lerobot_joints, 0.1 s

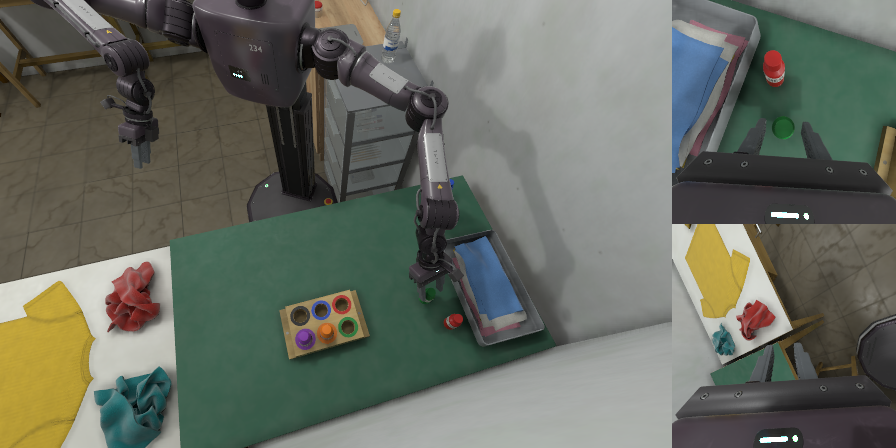R joints 139 60 -131 140 -71 -13 -111, 433 -243 207, 49 -9 -87, -87 -11 -48, 28. L joints 73 74 -82 62 -57 -13 -62, 534 662 74, 32 31 -90, 69 -73 0, 50. Torso joints 786. Base. Camera 875 441 996, -45 -10 -89, -27 96 3
{"right_j1.pos": 139.2, "right_j2.pos": 59.6, "right_j3.pos": -131.4, "right_j4.pos": 139.8, "right_j5.pos": -71.3, "right_j6.pos": -13.2, "right_j7.pos": -111.1, "right_grip.pos": 26, "left_j1.pos": 72.5, "left_j2.pos": 74.2, "left_j3.pos": -82.4, "left_j4.pos": 61.6, "left_j5.pos": -56.6, "left_j6.pos": -12.9, "left_j7.pos": -62.0, "left_grip.pos": 46, "t1.pos": 785.8, "forward.pos": 0.0, "left.pos": 0.0, "turn_left.pos": 0.0}

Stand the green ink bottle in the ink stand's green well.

{"right_j1.pos": 139.2, "right_j2.pos": 59.6, "right_j3.pos": -131.4, "right_j4.pos": 139.8, "right_j5.pos": -71.3, "right_j6.pos": -13.1, "right_j7.pos": -111.1, "right_grip.pos": 26, "left_j1.pos": 72.5, "left_j2.pos": 74.2, "left_j3.pos": -82.4, "left_j4.pos": 61.6, "left_j5.pos": -56.6, "left_j6.pos": -12.9, "left_j7.pos": -61.9, "left_grip.pos": 43, "t1.pos": 785.8, "forward.pos": -0.1, "left.pos": 0.1, "turn_left.pos": 0.0}
